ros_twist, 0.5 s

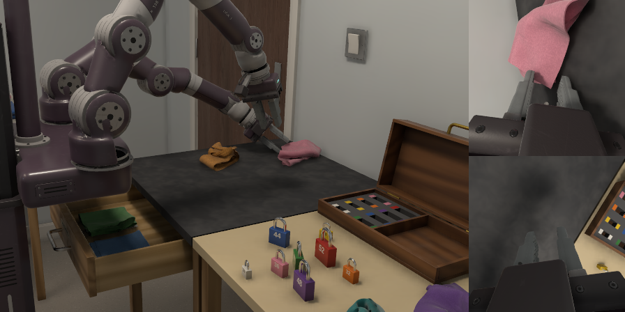R 511 -141 1018, 35 0 -94, 64 -73 23, 29. L 736 146 850, 68 -42 -60, -53 29 -80, 34. Base. Camera -203 -1276 1363, 45 84 -31, 88 -47 2

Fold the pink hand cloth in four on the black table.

right_twist: {linear: {x: 0.000, y: 0.000, z: 0.000}, angular: {x: 0.00, y: 0.00, z: 0.00}}
right_gripper: {position: 0.029}
left_twist: {linear: {x: 0.019, y: -0.015, z: 0.014}, angular: {x: -0.02, y: -0.01, z: -0.01}}
left_gripper: {position: 0.034}
cmd_vel: {linear: {x: 0.000, y: 0.000}, angular: {z: 0.000}}
